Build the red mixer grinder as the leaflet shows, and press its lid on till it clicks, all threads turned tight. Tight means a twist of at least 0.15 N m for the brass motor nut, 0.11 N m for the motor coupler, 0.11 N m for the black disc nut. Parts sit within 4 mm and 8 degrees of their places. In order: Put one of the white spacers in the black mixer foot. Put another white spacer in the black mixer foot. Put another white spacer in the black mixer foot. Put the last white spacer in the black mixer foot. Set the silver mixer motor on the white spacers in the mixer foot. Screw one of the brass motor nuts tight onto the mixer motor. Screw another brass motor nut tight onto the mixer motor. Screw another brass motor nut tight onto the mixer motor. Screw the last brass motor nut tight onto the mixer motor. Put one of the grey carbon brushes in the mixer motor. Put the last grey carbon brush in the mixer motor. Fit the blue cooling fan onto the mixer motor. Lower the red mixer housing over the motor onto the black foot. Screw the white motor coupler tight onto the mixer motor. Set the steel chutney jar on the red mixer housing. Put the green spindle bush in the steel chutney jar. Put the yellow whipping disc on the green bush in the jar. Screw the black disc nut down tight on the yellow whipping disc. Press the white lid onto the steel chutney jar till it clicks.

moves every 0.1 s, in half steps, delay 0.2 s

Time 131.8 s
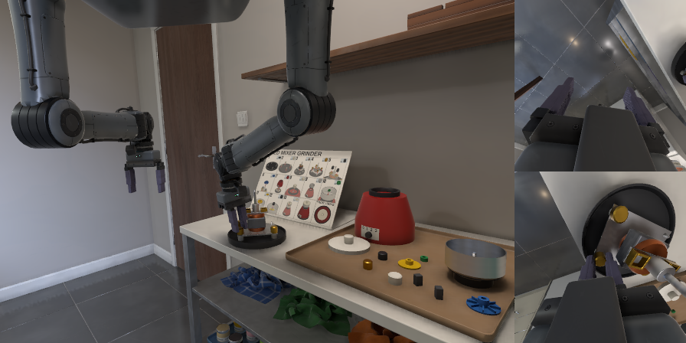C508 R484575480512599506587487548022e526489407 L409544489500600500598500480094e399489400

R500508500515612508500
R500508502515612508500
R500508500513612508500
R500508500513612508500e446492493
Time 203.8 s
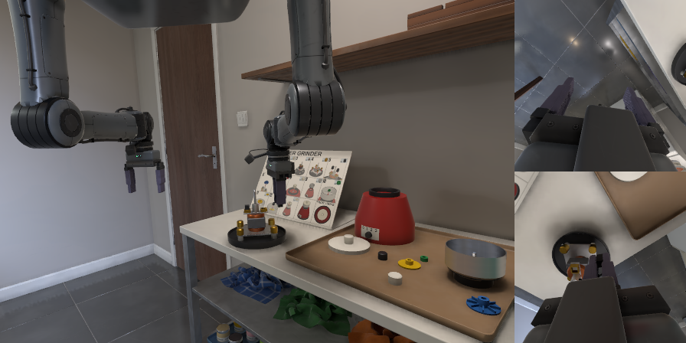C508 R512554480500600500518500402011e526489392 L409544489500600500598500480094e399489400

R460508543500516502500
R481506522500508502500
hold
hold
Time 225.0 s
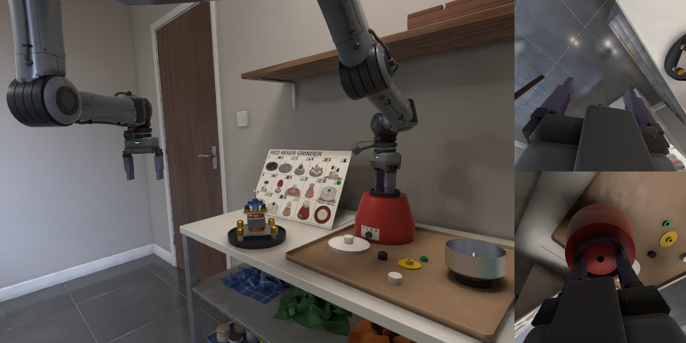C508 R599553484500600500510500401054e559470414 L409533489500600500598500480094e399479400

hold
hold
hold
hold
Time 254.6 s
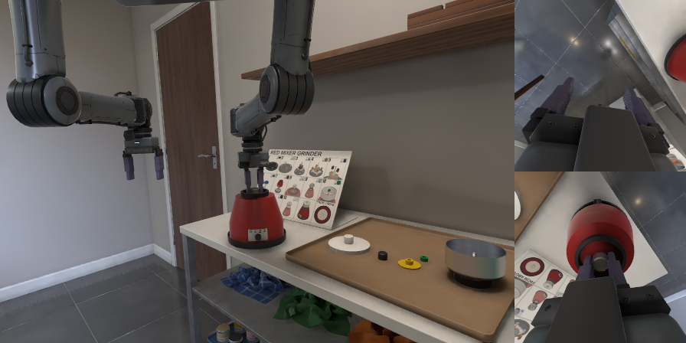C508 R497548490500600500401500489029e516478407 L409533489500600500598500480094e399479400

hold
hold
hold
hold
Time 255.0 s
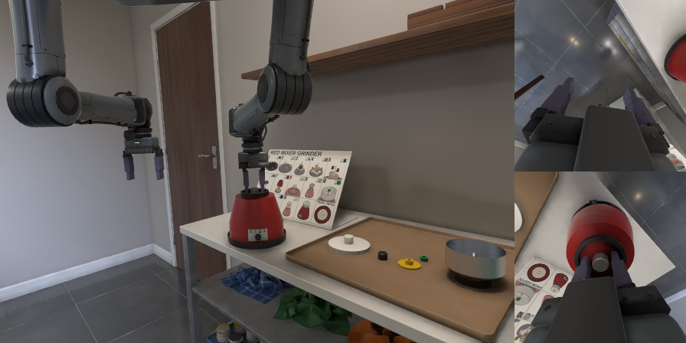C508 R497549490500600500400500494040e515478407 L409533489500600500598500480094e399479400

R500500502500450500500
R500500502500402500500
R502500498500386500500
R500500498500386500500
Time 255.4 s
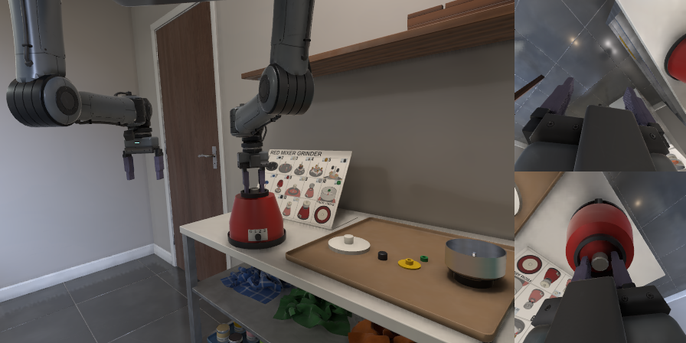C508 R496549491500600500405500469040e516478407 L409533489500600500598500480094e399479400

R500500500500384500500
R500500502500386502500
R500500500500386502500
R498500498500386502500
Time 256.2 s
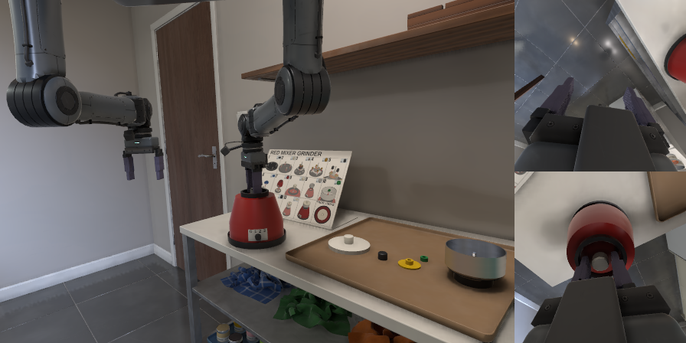C508 R496549490500600500548500412040e524479405 L409533489500600500598500480094e399479400

R500500500498386502500e513498526
R500500502500386500500
R500500500500386500500
R500500498498386500500
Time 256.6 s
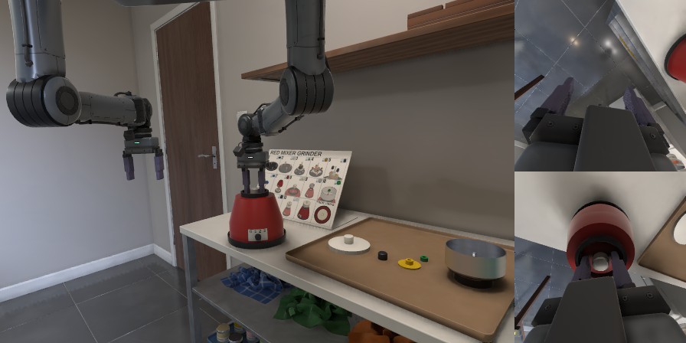C508 R497548491500600501600500492040e528478411 L409533490500600500598500480094e399479400

R498500500500386500500
R500500502500384500500
R500500500498384500500
R500498500498386500500
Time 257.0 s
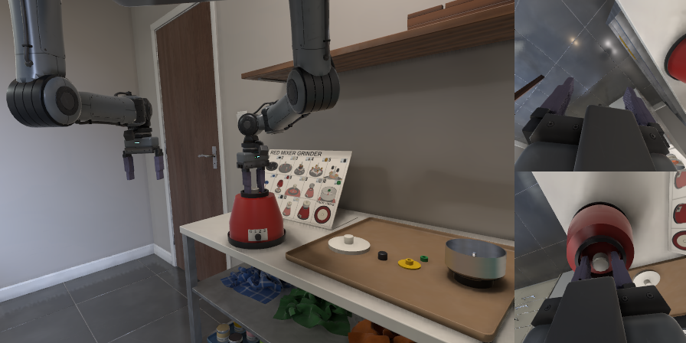C508 R496549490500600501577500564040e531477416 L409533489500600500598500480094e399479400

R500500500500386500500
R500502500500386500500
R500500500498386500500
R500498500498386500500
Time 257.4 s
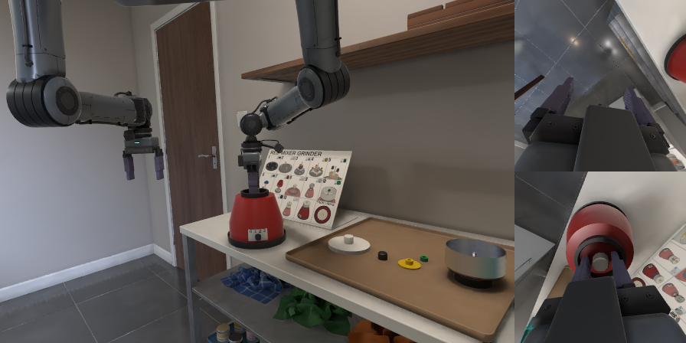C508 R496549490500600500488500599040e542471429 L409533489500600500598500480094e399479400

R500500500500386502500
R500500500500386502500
R500500500500386500500
R500500502500386500500
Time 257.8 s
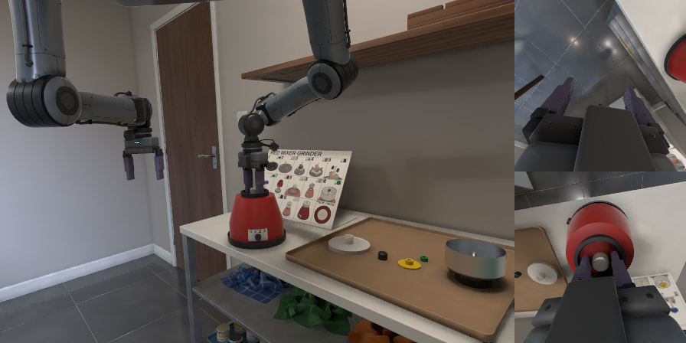C508 R497549490500600500423500563040e547467437 L409533489500600500598500480094e399479400

R500500500500386500500
R500498500500392500500
R498498500500432500500
hold
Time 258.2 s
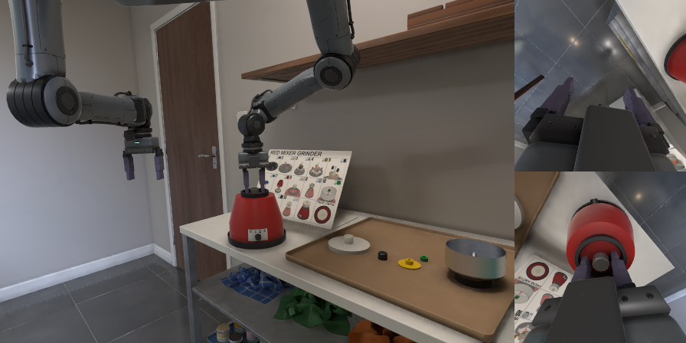C508 R497549490500600500402500482040e552460444 L409533489500600500598500480094e399479400

hold
hold
R500500500500500500485
hold
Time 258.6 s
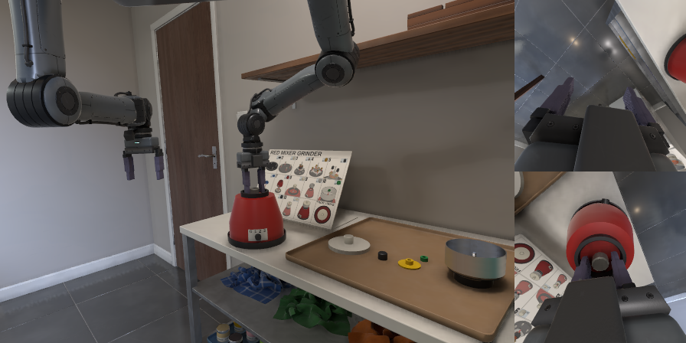C508 R496548490500600501407500463040e553458447 L409533489500600500598500480094e399479400

hold
hold
hold
hold
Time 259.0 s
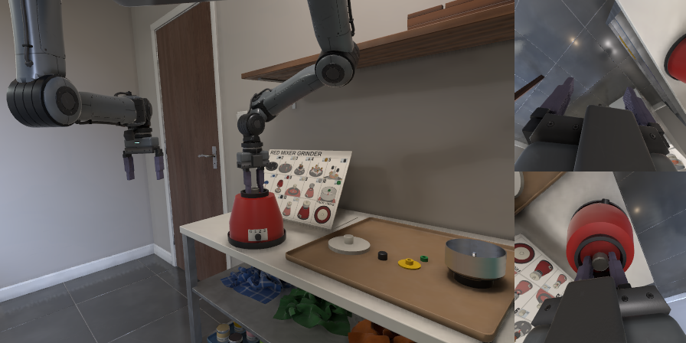C508 R497548490500600501407501463029e553458447 L409533489500600500598500480094e399479400

R500500500500508500500
R500500500500546500495
R500500500498586500500
R500502502500604500500
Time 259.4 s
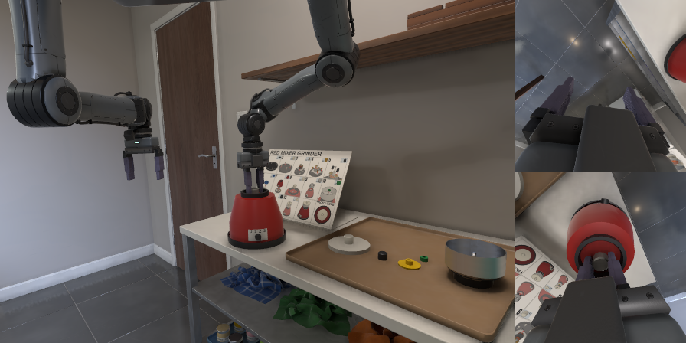C508 R497548490500600501405500469029e553458446 L409533489500600500598500480094e399479400

R500502502500606500500
R500502502500608500500e480528465
R500502502500608500500
R500502502500608500500
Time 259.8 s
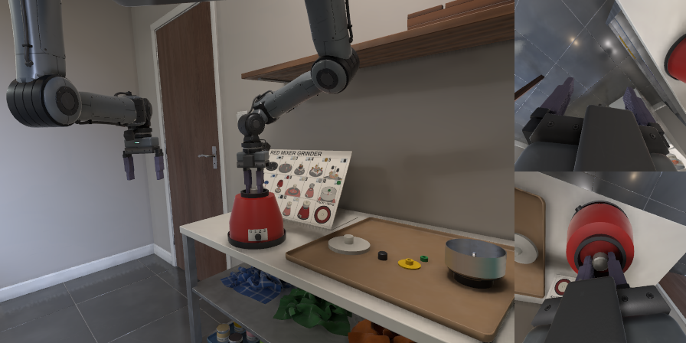C508 R497548490500600500411501545029e550463442 L409533489500600500598500480094e399479400

R500502502502608500500
R500502502502608500500
R500502502500608500500
R500502502500608500500e463526455
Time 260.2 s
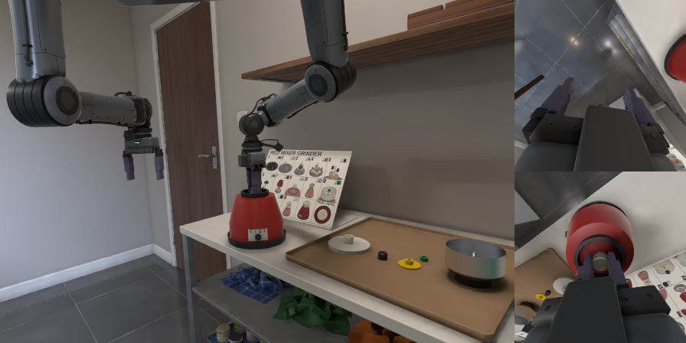C508 R497548490500600500472500596029e545468434 L409533489500600500598500480094e399479400

R500502502500608500500
R500502502502606500500
R500502502502606500500
R500502502500608500500
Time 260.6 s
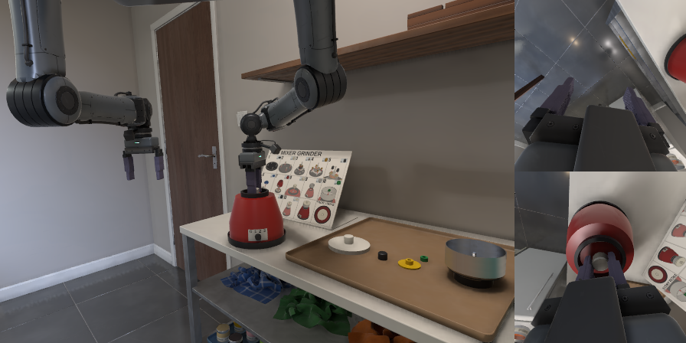C508 R496548490500600500559500581029e535475422 L409533489500600500598500480094e399479400

R500502500500608500500
R500502500500608500500
R500502500500608500500
R500502500500608500500
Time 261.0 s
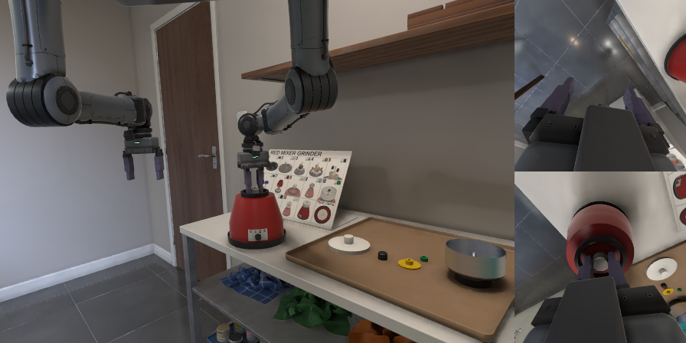C508 R496549490500600500599500512029e529478413 L409533489500600500598500480094e399479400

R500502500500606500500
R500502500500606500500
R500502500500608500500
R500506500500612500500
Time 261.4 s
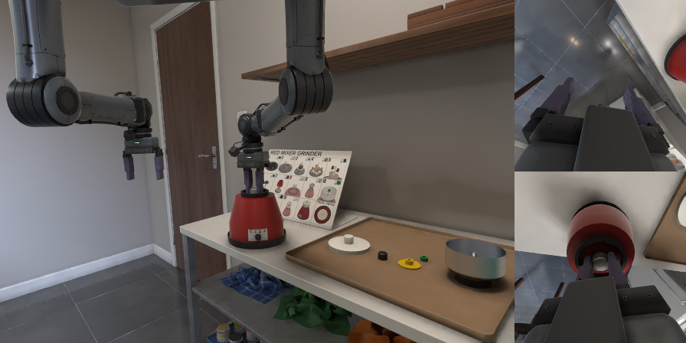C508 R497549490500600500583500444029e526478408 L409533489500600500598500480094e399479400

R500510502500614500500
R500510500500616500500
R500510500502616500500
R500508502502618498500e490502499
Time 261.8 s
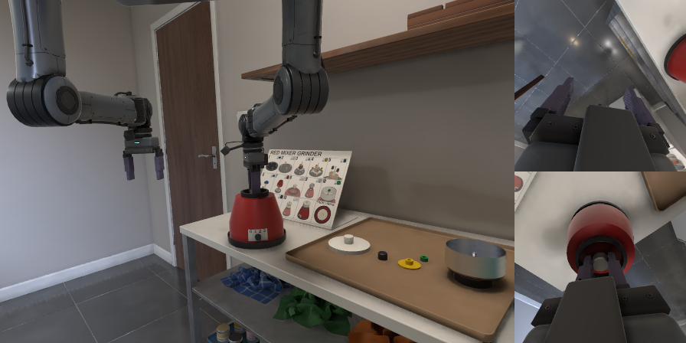C508 R497549491500600499513499401029e523479405 L409533489500600500598500480094e399479400

R498506502500618498500e487500504
R500504502500618500500
R500504502500618500500
R500502502500618498500
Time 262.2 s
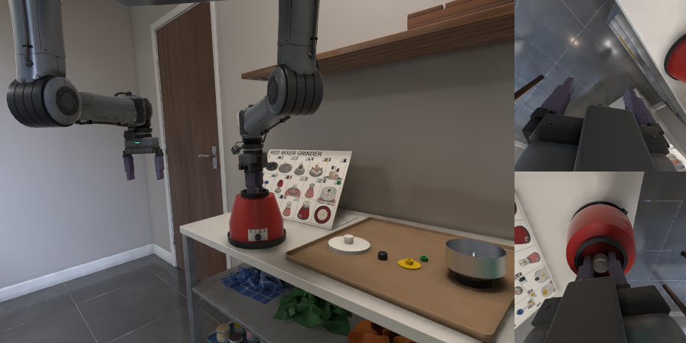C508 R497550490500600500432500427030e520479405 L409533489500600500598500480094e399479400

R500502502500610498500
R500500502500568500500
R500500502500524500500
R500500500500506500500
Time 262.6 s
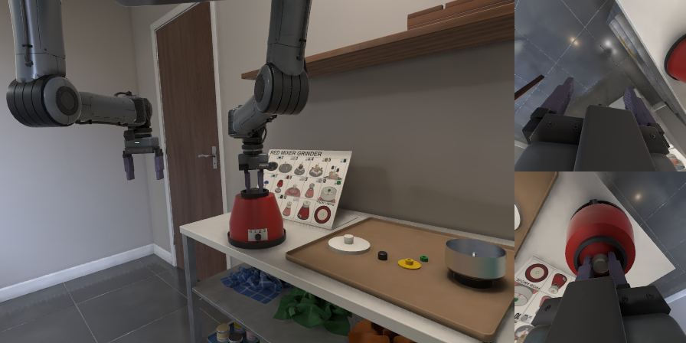C508 R496550490500600500400500499030e514478407 L409533489500600500598500480094e399479400

hold
R500500500500502500510
R500500500500502500509
hold
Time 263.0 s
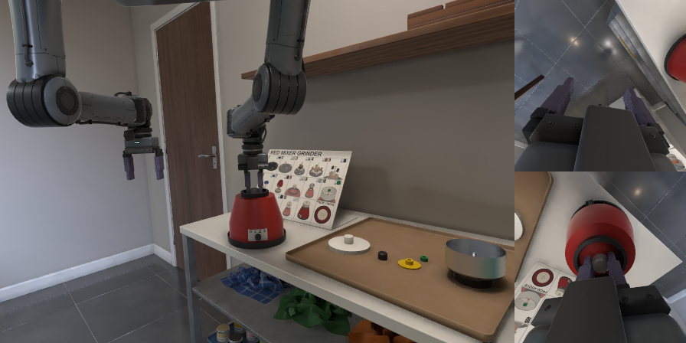C508 R496550490500600500400500503029e513478408 L409533489500600500598500480094e399479400

hold
hold
hold
hold
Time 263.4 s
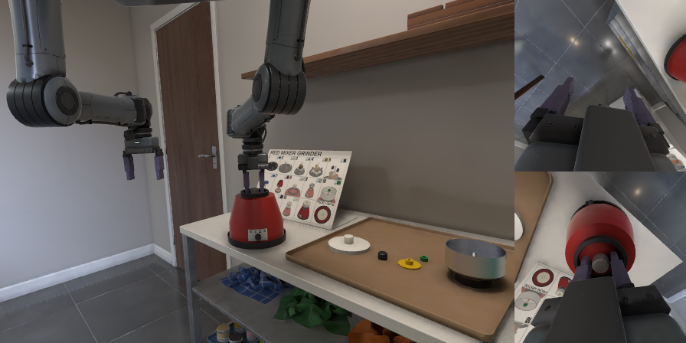C508 R497550490500600500400500504038e512478408 L409533489500600500598500480094e399479400

hold
R502472502e513500510
R500448502e532502514
R500460502e533502506
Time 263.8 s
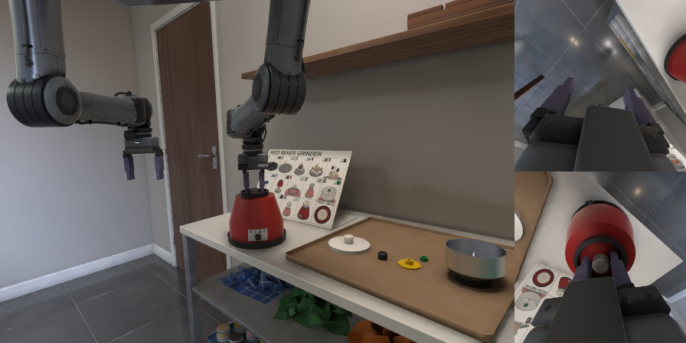C508 R497549490500600500400500504038e512478408 L409533489500600500598500480094e399479400

Re523502495
hold
Re512502487
hold
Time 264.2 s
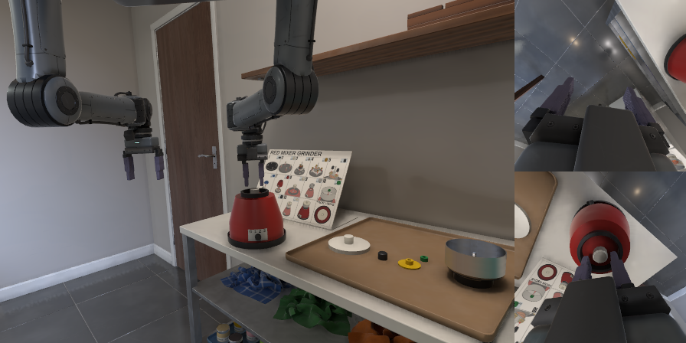C508 R496543491500600500400500504038e518478409 L409533489500600500598500480094e399479400

R515496490500492500495e519504476
R540488473500476500500
R568488454500462500500
R577498447500454500500
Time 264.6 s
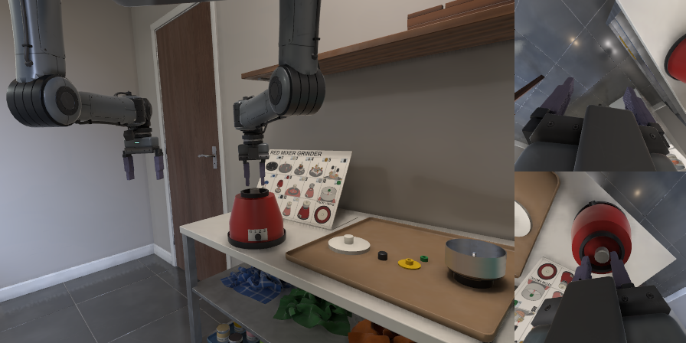C508 R499542489500600500400500499038e521479406 L409533490500600500598500480094e399479400

R580506444500452500500
R582508444500452500500
R582510444500452500500
R582512444500452500500
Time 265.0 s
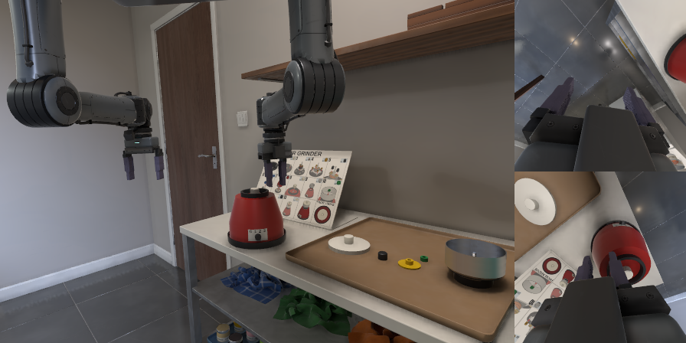C508 R516541477500600500406500465033e527479391 L409533489500600500598500480094e399479400

R582512444500450500500
R582512444500450500500
R582512444500452498500
R582512446500452498500
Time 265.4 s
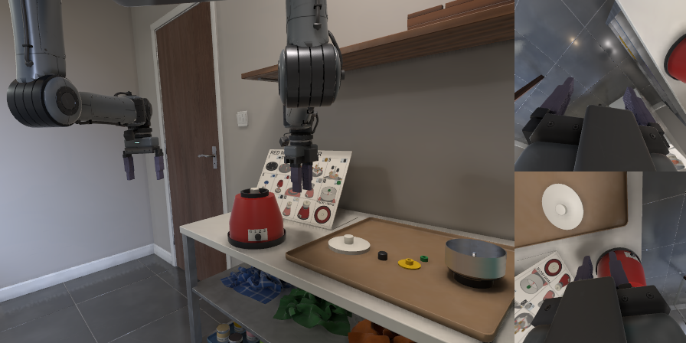C508 R536544463500600500429500430033e520476375 L409533489500600500598500480094e399479400

R582512446500452500500
R582514446500452500500
R582514444498450500500
R582514444498450498500
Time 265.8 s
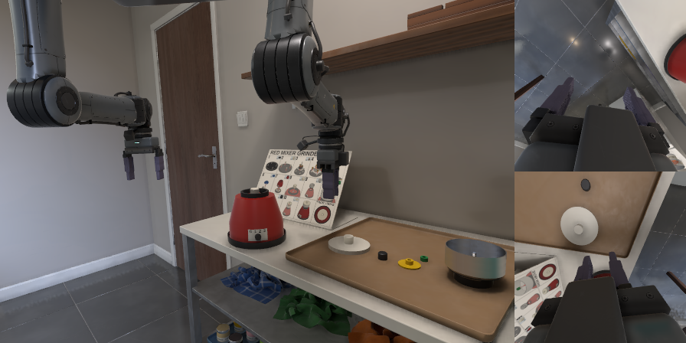C508 R552547453500600501455500411033e513475373 L409533489500600500598500480094e399479400

R582516444500452498500
R582516442500452500500e513508526
R582516444500452500500
R586516444500452500500
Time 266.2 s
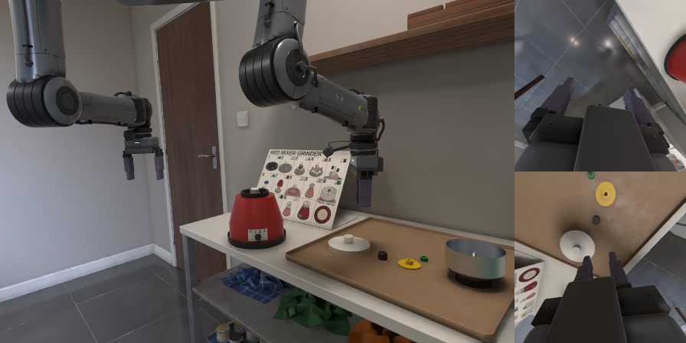C508 R572551439500600500496500400033e510476379 L409533489500600500598500480094e399479400

R582518444500452500500
R582518444500452500500
R582520442498452500500
R582520446500452498500
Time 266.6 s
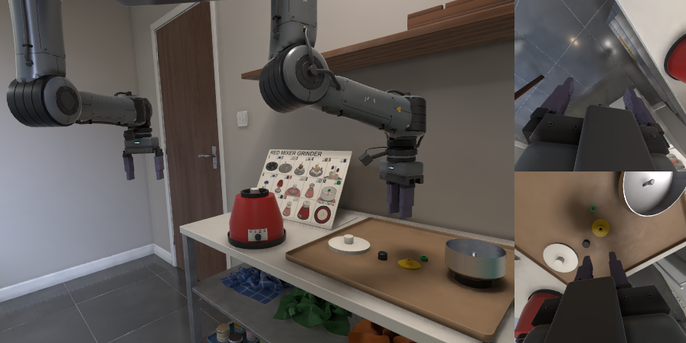C508 R588554428500600501528501404033e517477382 L409533490500600500598500480094e399479400

R582520444500452498500
R582522442500452500500
R575522449500456500500
R559526461500466500500
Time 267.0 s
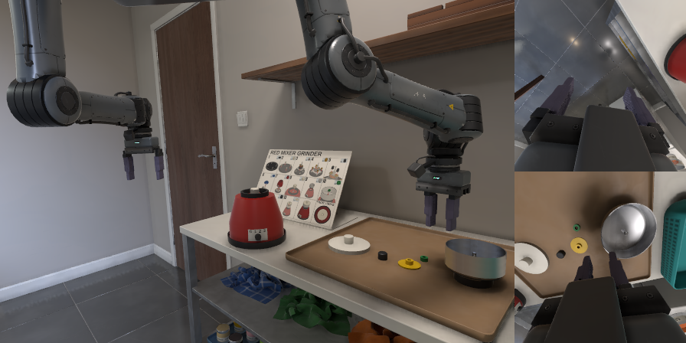C508 R606559415500600500561500421033e535476378 L409533489500600500598500480094e399479400

R536524474500478500500
R516512488
hold
hold
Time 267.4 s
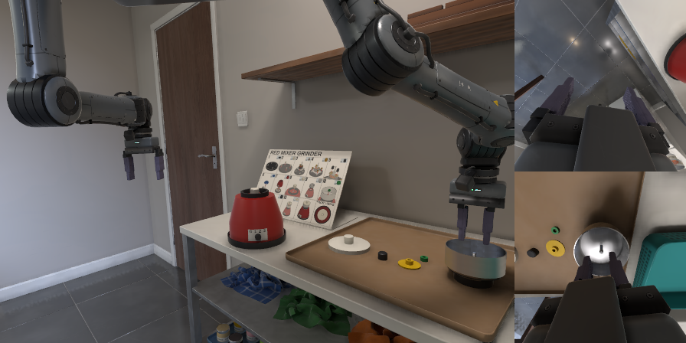C508 R617564408500600501578501437033e551471373 L409533489500600500598500480094e399479400

hold
R500532502498500500496
R500562502
R500564502
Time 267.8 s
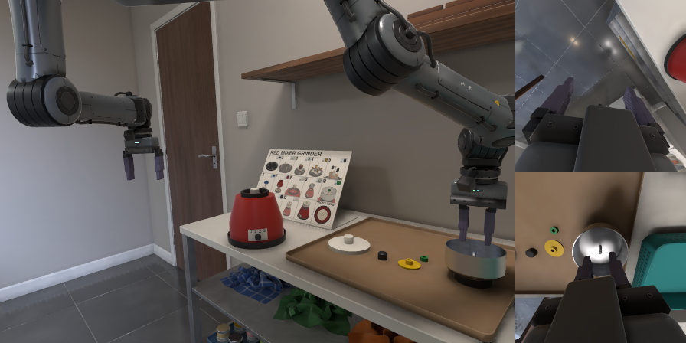C508 R618565408500600500577500436033e551471373 L409533489500600500598500480094e399479400

R500550500
R500528500
hold
hold
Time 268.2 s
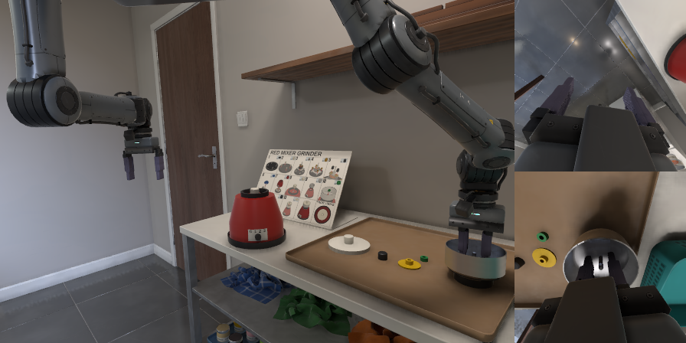C508 R617577408500600500577500437029e556470377 L409533489500600500598500480094e399479400

R500500500500500500471
hold
hold
hold
